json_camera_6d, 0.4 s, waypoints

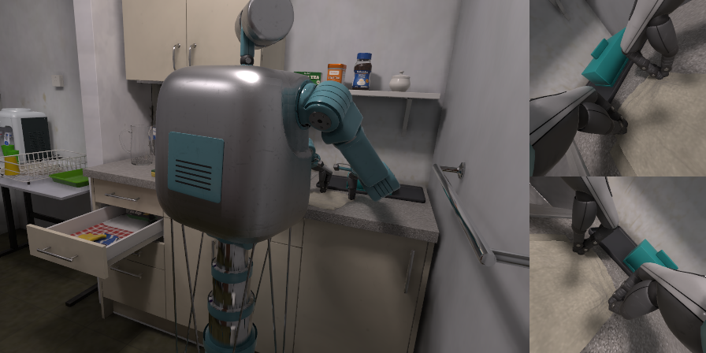R 361 84 1355, -5 96 28, 27 -26 93, 0, tips 13 42 123, 19 49 125, 5 48 124. L 257 59 1425, -2 96 27, -78 15 -60, 0, tips 14 -44 125, 21 -49 125, 5 -47 125. Base. Camera 706, 5 -97 -25
{"right": {"position": [0.361, 0.084, 1.355], "rotation": [-0.962, -0.119, 0.247, 0.270, -0.257, 0.928], "gripper": 0.000, "thumb": [0.013, 0.042, 0.123], "index": [0.019, 0.049, 0.125], "middle": [0.005, 0.048, 0.124]}, "left": {"position": [0.257, 0.059, 1.425], "rotation": [0.620, 0.221, -0.752, -0.784, 0.149, -0.603], "gripper": 0.000, "thumb": [0.014, -0.044, 0.125], "index": [0.021, -0.049, 0.125], "middle": [0.005, -0.047, 0.125]}, "base": [0.000, 0.000, 0.000]}

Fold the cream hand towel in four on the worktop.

{"right": {"position": [0.362, 0.088, 1.356], "rotation": [-0.962, -0.119, 0.248, 0.271, -0.255, 0.928], "gripper": 0.000, "thumb": [0.017, 0.060, 0.116], "index": [0.020, 0.034, 0.118], "middle": [0.005, 0.043, 0.121]}, "left": {"position": [0.257, 0.063, 1.428], "rotation": [0.622, 0.222, -0.751, -0.783, 0.147, -0.604], "gripper": 0.000, "thumb": [0.017, -0.070, 0.115], "index": [0.019, -0.036, 0.119], "middle": [0.005, -0.041, 0.122]}, "base": [0.000, 0.000, 0.000]}
